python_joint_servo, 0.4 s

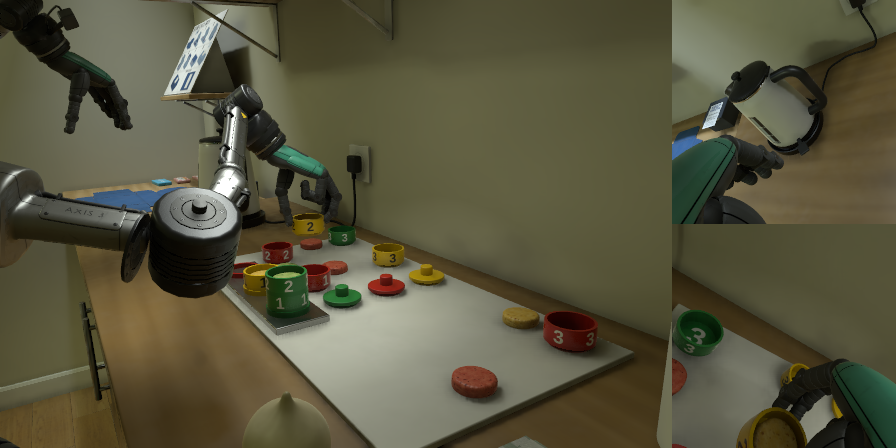R joints 68 53 -41 100 36 -104 64, 578 -354 101, 1 -2 -100, 74 -68 2, 49, tips 14 15 124, 25 79 125, 7 79 125, -9 41 58, -21 40 53. L joints 121 29 -73 107 80 -103 75, 453 21 272, 0 0 -100, -100 0 0, 96, tips 15 12 123, 21 -106 124, 4 -106 125, -13 -107 122, -28 -104 102. Torso joints 223. Base. Camera -148 -856 305, 83 51 -24, 51 -86 -4
right.servo_j([1.193, 0.920, -0.709, 1.741, 0.635, -1.814, 1.123])
right.gripper.move(0.049)
right.move_thumb(0.014, 0.015, 0.124)
right.move_index(0.025, 0.079, 0.125)
right.move_middle(0.007, 0.079, 0.125)
right.move_ring(-0.009, 0.041, 0.058)
right.move_little(-0.021, 0.040, 0.053)
left.servo_j([2.110, 0.504, -1.272, 1.859, 1.402, -1.797, 1.303])
left.gripper.move(0.096)
left.move_thumb(0.015, 0.012, 0.123)
left.move_index(0.021, -0.106, 0.124)
left.move_middle(0.004, -0.106, 0.125)
left.move_ring(-0.013, -0.107, 0.122)
left.move_little(-0.028, -0.104, 0.102)
torso.move(0.223)
base.move(0.000, 0.000, 0.000)

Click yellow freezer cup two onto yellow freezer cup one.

right.servo_j([0.987, 1.223, -0.549, 2.123, 0.851, -1.854, 1.276])
right.gripper.move(0.034)
right.move_thumb(0.019, 0.060, 0.108)
right.move_index(0.022, 0.054, 0.119)
right.move_middle(0.006, 0.055, 0.117)
right.move_ring(-0.010, 0.042, 0.057)
right.move_little(-0.021, 0.042, 0.051)
left.servo_j([2.111, 0.504, -1.271, 1.860, 1.402, -1.798, 1.303])
